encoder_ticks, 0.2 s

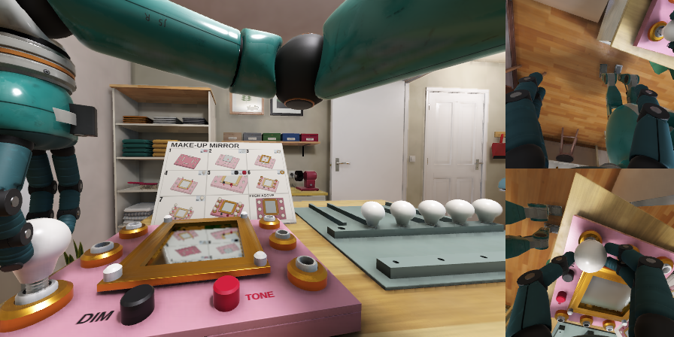R joints 116 21 -68 88 -87 96 -100, 411 114 105, 0 1 -100, 98 22 0, 40, tips 0 -29 145, 12 28 146, -12 28 146. L joints 28 120 21 127 -52 91 -40, 320 301 218, 0 0 -100, 0 -100 0, 126, tips 0 75 145, 12 -74 147, -12 -74 147. Torso joints 415. Base. Head -20 2. Camera 185 -31 176, 94 -34 -3, -34 -94 0
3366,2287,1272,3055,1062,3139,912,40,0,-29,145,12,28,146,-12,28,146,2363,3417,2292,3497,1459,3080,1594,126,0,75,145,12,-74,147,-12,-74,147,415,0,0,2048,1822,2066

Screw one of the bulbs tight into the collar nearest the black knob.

3369,2289,1266,3055,1063,3134,1206,25,0,-15,141,12,18,143,-12,17,143,2361,3419,2292,3496,1460,3079,1593,126,0,75,145,12,-74,147,-12,-74,147,415,0,0,2048,1823,2067
